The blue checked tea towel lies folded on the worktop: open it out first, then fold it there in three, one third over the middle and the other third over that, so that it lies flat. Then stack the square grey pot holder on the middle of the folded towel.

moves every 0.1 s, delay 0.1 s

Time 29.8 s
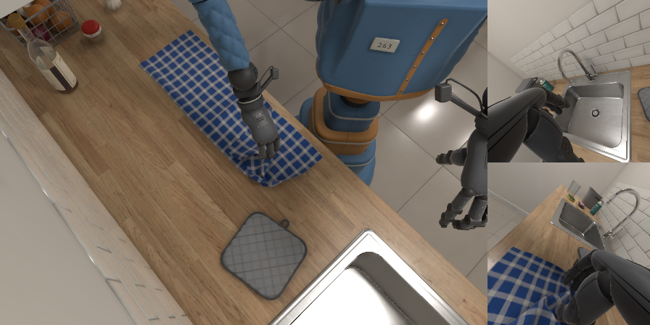C568 R517727352502600497541497409032t517523623i526572625m506572625r485573621e481613406 L594654294500600500506500600096t517513622i529394623m506393625r482393621e657648343

R478510507501518501500i500499500
R478511507501518500500
R478512507500518500500m500499500
R478511507500517501500
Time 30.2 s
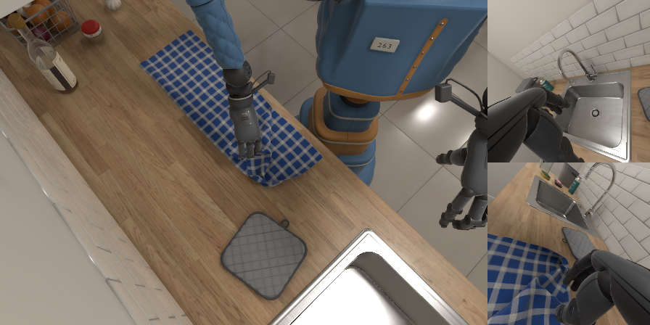C568 R507732355501600498514498401033t517522623i526571625m506572625r485572621e481614405 L594654294500600500506500600096t517513622i529394623m506393625r482393621e657648343

R482509506501515501500
R487507505501512501500e503503489
R493503503500506501500e503502491
Re501501496
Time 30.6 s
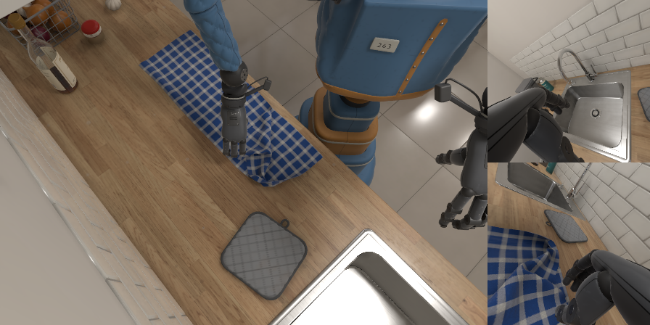C568 R499736357500600499494499400032t517522623i526571625m506571624r485572621e481617402 L594654294500600500506500600096t517513622i529394623m506393625r482393621e657648343

R501498501
R502498502500500500500
hold
R503498500500500499500
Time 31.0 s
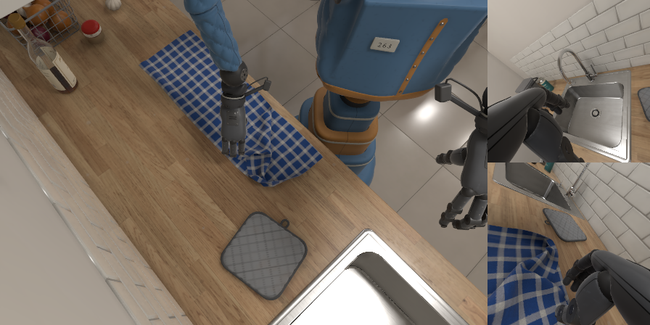C568 R499736357500600499494499400032t517522623i526571625m506571624r485572621e481617402 L594654295500600500506500600096t517513622i529394623m506393625r482393621e657648343

R508499500500499497500
R515499499499498494500
R522498499499496491500e494507505
R528496499500494489500
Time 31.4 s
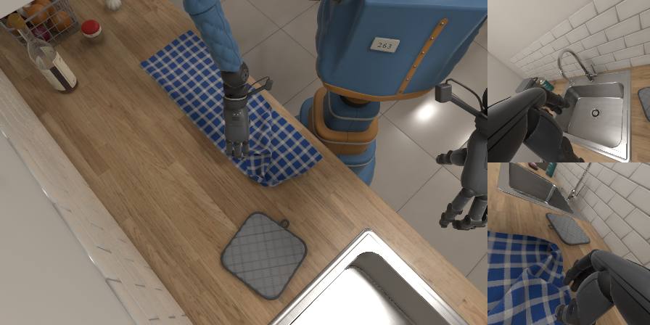C568 R503736356507600498496498400032t517522623i526571625m506571624r485572621e480618403 L594654294500600500506500600096t517513622i529394623m506393625r482393621e657648343

R534494499500493487500
R539492499500492484500
R542490500500490483500e487519515
R543487502500488484500
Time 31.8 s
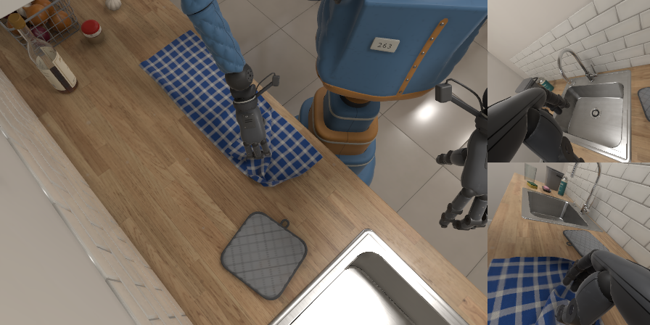C568 R519734356528596500507498400032t517522623i526571625m506571624r485572621e476622408 L594654294500600500506500600096t517513622i529394623m506393625r482393621e657648343

R542485503499487485500
R540483504498486486500
R536483506498485489500
R531484507497484492500e489535520
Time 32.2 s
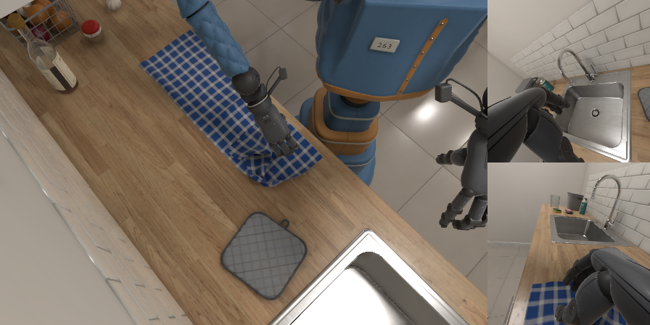C568 R537728357547588507526493404032t517522623i526571625m506571624r485572621e470633416 L594654295500600500506500600096t517513622i529394623m506393625r482393621e657648343

R525485506495485494500e490540523
R518487505494487497500e492545525
R513489503492488500500e496547524
R507493501491490503500e498549523
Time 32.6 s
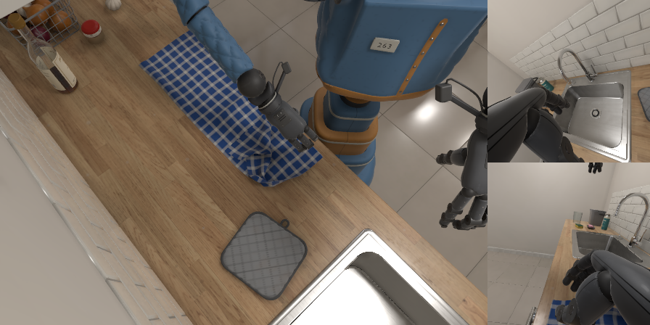C568 R547722359550586511546484413032t517522623i526571625m506571624r485572621e466648425 L594653294500600500506500600096t517513622i529394623m506393625r482393621e657648343

R500495498491493506500e503549523
R493497495492496508500e506548522
R488498493492499509500e510546519
R483500491493503510500e513545518
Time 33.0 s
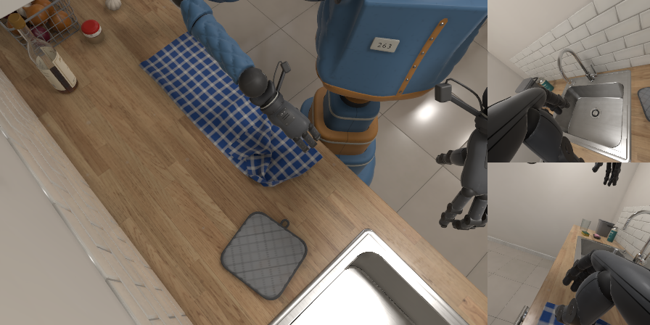C568 R546721356541591504555478420032t517522623i526571625m506571624r485572621e467669434 L594654295500600500506500600096t517513622i529394623m506393625r482393621e657648343

R478501490494506511500e516543516
R473502489496509512500e517540514
R469503491497512512500e520538512
R467503493499514511500e521536512
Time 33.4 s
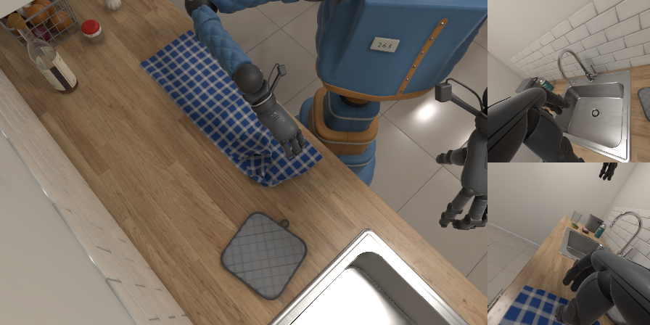C568 R534722351525597493550481415032t517522623i526571625m506571624r485572621e474688442 L594653295500600500506500600096t517513622i529394623m506393625r482393621e657648343

R466504496500516509500e522533510
R466505500501517508500e523530509
R467506504503517507500e523527507
R469505506503517506500e521523505
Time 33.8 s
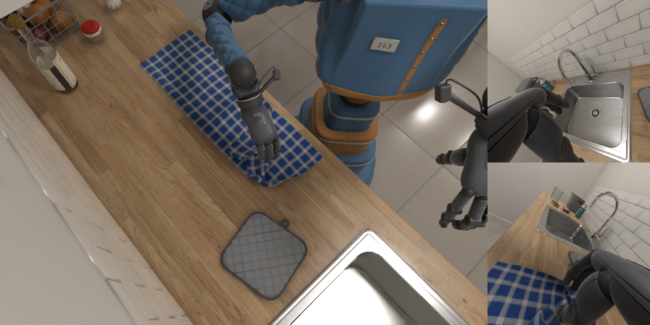C568 R518725350511599489530487405032t517522623i526571625m506571624r485572621e484703447 L594654294500600500506500600096t517513622i529394623m506393625r482393621e657648343

R472506508504516505500e520520504
R476506510504515504500e519518503
R479505511504513503500e516514502
R483505511504511502500e513512501
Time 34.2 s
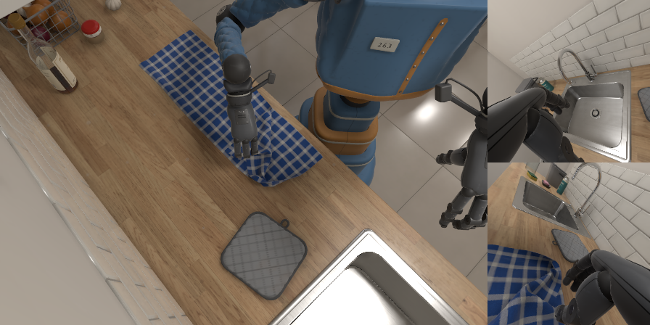C568 R505728353502600494507493400032t517522623i526571625m506571624r485572621e494712450 L594654294500600500506500600096t517513622i529394623m506393625r482393621e657648343

R487503509503509502500e511509500
R492502507502507501500e508506499
R496501505502504501500e504503499
hold
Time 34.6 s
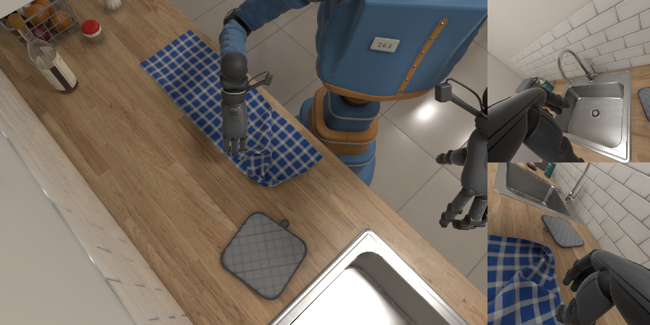C568 R500730357501600498494498400032t517522623i526571625m506571624r485572621e499716451 L594654295500600500506500600096t517513622i529394623m506393625r482393621e657648343

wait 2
R501498501
R501500501
R501507502
R501516502
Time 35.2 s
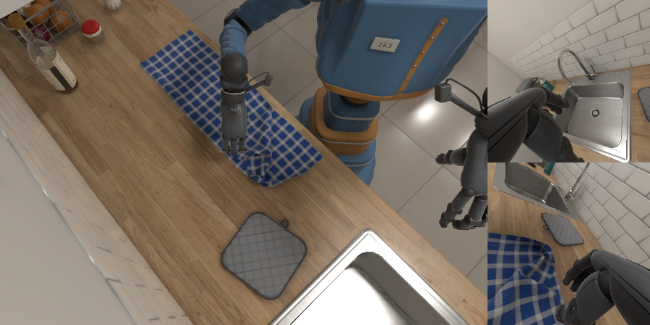C568 R499731357500600499494499400032t517522623i526571625m506571624r485572621e499716451 L594654294500600500506500600096t517513622i529394623m506393625r482393621e657648343

R502521502
R502523502
R502521501
R502517501
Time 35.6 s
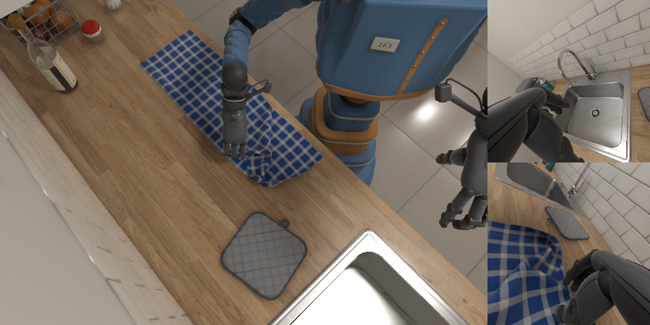C568 R499741357500600499494499400032t517522623i526571625m506571624r485572621e503718454 L594654295500600500506500600096t517513622i529394623m506393625r482393621e657648343

R501512501
R501508502
R501503501
R501502501t500501500
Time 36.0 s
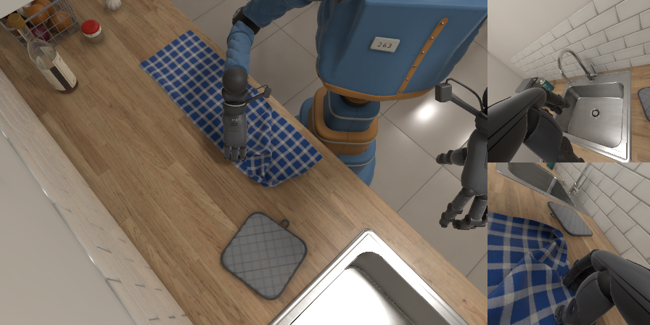C568 R500745357500600498494498400032t517522623i526571625m506571624r485572621e506719456 L594653295500600500506500600096t517513622i529394623m506393625r482393621e657648343

Rt500503500i500497500m500497500r500497500
Rt501507499i500496499m500498499r501494500
Rt502522494i499489497m500494498
Rt504533488i499482495m500491497r500496500
Rt504531487i499483494m500490497r500497500
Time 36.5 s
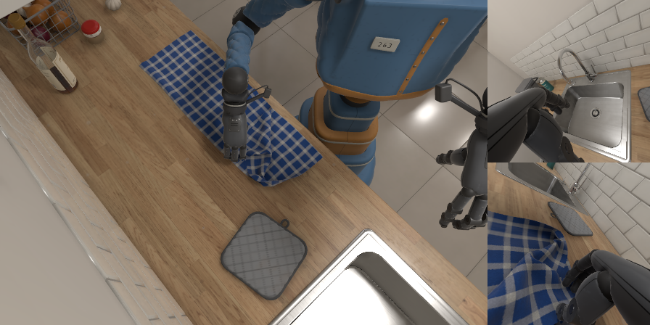C568 R500746357500600499494499400021t517529622i525566623m506568623r486567621e506719456 L594654295500600500506500600096t517513622i529394623m506393625r482393621e657648343

Rt502520491i499486496m500491498r500496500
Rt501512496i499489497m500494499r500495500
Rt502515493i499486495m500493498r500495500
Rt502514494i499486495m500493498r500495500
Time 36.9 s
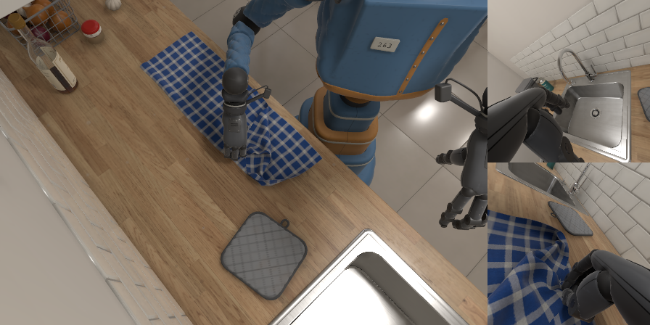C568 R500746357500600498494498400000t519547617i525558622m506560622r486562621e506719456 L594653295500600500506500600096t517513622i529394623m506393625r482393621e657648343

Rt503520489i499482493m500491497r500496500
Rt503522488i498481492m500490497r500497500
Rt503523487i498480491m500489496r500497500
Rt503524486r500497500
Ri498479491m500489495r500497500
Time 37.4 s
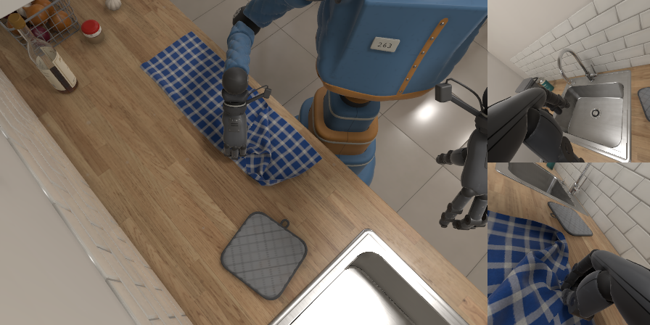C568 R500746357500600498494498400000t519547619i524557623m506557623r487555621e506719456 L594654295500600500506500600096t517513622i529394623m506393625r482393621e657648343

Rt503525486
Rm500489495
Rt504526485i498478490m500489495r500498500
R501501502t504527484m500488495
R501497502
R501490502i498477489r500498500
R501482500t504528483m500488494
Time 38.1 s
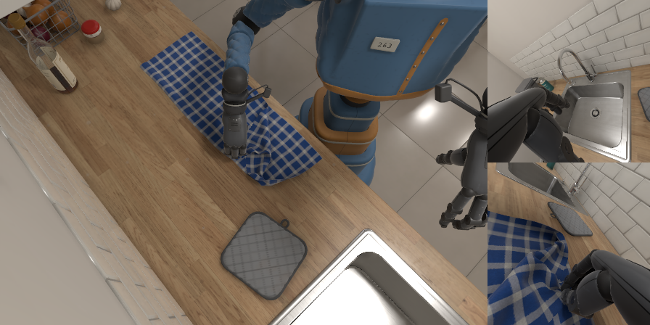C568 R500745357500600499494499400000t519549619i524555624m506553623r487552621e506719456 L594654294500600500506500600096t517513622i529394623m506393625r482393621e657648343

R500477497499498500500t504523486
R499475495499496500500t505523486i498478489m500492496r500499500
R499474494499495500500i498477489
R499476495499496500500
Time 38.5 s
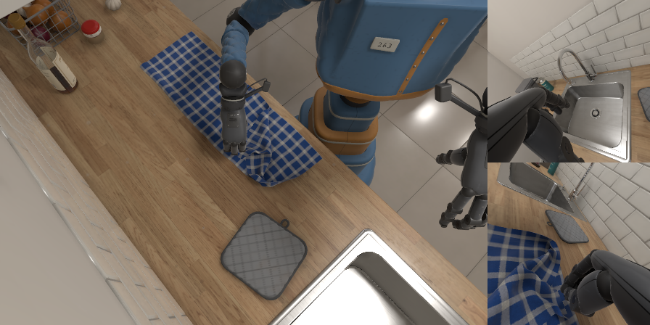C568 R499736356500600498498498400000t517551618i524556624m506551622r487550621e501717453 L594653295500600500506500600096t517513622i529394623m506393625r482393621e657648343

R499480496499497500500t505524485r500501500
R500487497499498500500
R501494499t504521487i498479490m500493497
Rt503514492i499483493m500495498
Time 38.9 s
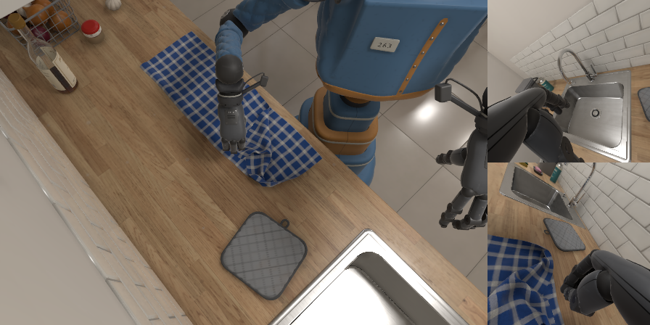C568 R498729353500600496502496400000t517551618i524556624m506551622r487551621e496715449 L594654294500600500506500600096t517513622i529394623m506393625r482393621e657648343

Rt501507495i499488495m500497499
Rt500500499i499492498m500499500
Rt499493502i500497500m500502502
Rt499490503i500500501m500503502
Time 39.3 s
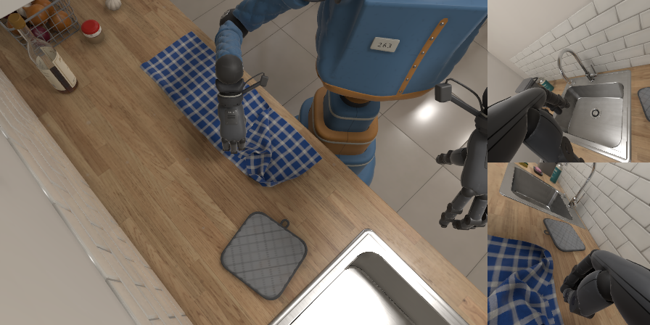C568 R499729353500600496502496400000t517548619i524556625m506551623r487551621e496715449 L594654295500600500506500600096t517513622i529394623m506393625r482393621e657648343

R501499502
Rt499494501
Rt500506498i500495498m500498499
Rt503522490i499486493m500494496
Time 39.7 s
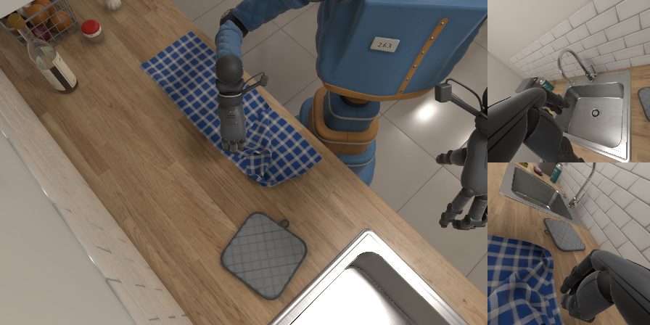C568 R499729354500600496502496400000t516540621i524556626m506554625r487551621e496715449 L594654294500600500506500600096t517513622i529394623m506393625r482393621e657648343

Rt500495502i500498500m500498500
R502500502t500487503i501509501m500508501r499508500
R505505506501504500500t500485503i501511501m500510501r499511500
R509510511501508500500t500494501i501506500m500506500r499507500
